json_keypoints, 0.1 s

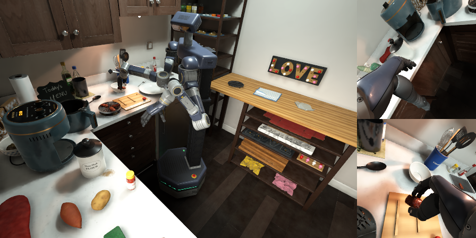R 523 -223 145, 13 -2 -99, 15 -99 4, 29, tips 15 21 125, 24 64 125, 6 66 125, -10 42 56, -22 42 51. L 332 414 210, 0 0 -100, -100 0 0, 96, tips 15 12 123, 21 -106 124, 4 -106 125, -13 -107 122, -28 -104 102. Base. Camera 439 1274 818, -23 -79 -56, -97 25 5
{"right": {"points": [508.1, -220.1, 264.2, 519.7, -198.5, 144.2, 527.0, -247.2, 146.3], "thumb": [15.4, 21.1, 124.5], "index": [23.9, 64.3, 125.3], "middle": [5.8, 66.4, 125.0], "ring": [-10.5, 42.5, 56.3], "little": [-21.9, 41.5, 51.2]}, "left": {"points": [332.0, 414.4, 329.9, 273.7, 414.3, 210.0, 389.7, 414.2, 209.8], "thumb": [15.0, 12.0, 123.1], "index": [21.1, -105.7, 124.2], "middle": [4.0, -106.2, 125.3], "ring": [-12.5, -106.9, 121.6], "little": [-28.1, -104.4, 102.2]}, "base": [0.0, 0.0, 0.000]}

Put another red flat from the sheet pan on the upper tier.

{"right": {"points": [540.9, -174.0, 264.9, 551.1, -157.4, 145.3, 562.0, -190.0, 146.6], "thumb": [15.4, 31.2, 122.5], "index": [23.2, 59.9, 124.2], "middle": [6.1, 62.2, 123.7], "ring": [-10.7, 42.7, 55.9], "little": [-21.5, 41.5, 51.2]}, "left": {"points": [331.8, 414.3, 329.9, 273.7, 414.2, 210.0, 389.7, 414.2, 209.9]}}
